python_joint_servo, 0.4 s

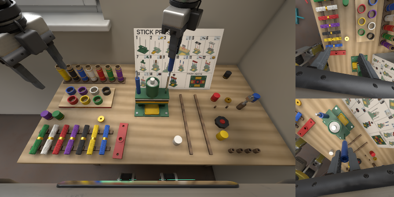R joints 107 27 -93 94 -75 93 8, 441 -80 317, 0 0 -100, 86 -51 0, 18. L joints 86 65 -66 123 -80 108 -51, 350 261 310, 0 0 -100, 94 -34 0, 69. Torso joints 434. Base. Head 0 55. Camera 112 0 536, 57 0 -82, 0 -100 0
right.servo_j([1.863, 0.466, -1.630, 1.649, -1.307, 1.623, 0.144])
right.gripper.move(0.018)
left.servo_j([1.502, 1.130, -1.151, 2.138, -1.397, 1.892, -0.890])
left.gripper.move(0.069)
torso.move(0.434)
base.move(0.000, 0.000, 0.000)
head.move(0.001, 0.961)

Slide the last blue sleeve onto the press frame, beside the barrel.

right.servo_j([1.847, 0.471, -1.638, 1.664, -1.323, 1.607, 0.151])
right.gripper.move(0.012)
